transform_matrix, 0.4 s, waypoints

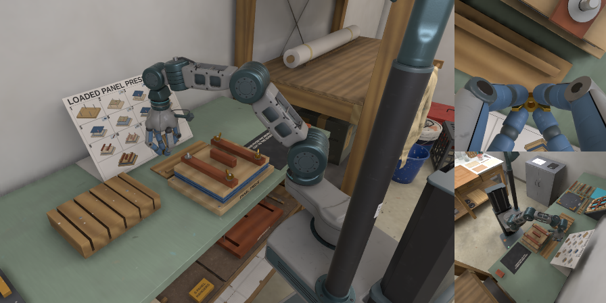R 606 271 82, 1 0 -100, -1 100 0, 15, tips 0 -16 157, 18 0 158, 0 17 157, -16 0 157. Base. Camera -270 623 666, 69 -49 -54, -56 -82 2
matrix: -1.000 -0.014 0.006 0.606 -0.014 1.000 0.002 0.271 -0.006 0.002 -1.000 0.082; gripper: 0.015; thumb: 0.000 -0.016 0.157; index: 0.018 0.000 0.158; middle: 0.000 0.017 0.157; ring: -0.016 0.000 0.157
base: 0.000 0.000 0.000

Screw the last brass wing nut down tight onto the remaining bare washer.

matrix: -0.805 -0.593 0.000 0.574 -0.593 0.805 -0.001 0.258 0.001 -0.001 -1.000 0.110; gripper: 0.000; thumb: 0.000 -0.011 0.155; index: 0.010 0.000 0.154; middle: 0.000 0.009 0.153; ring: -0.009 0.000 0.153
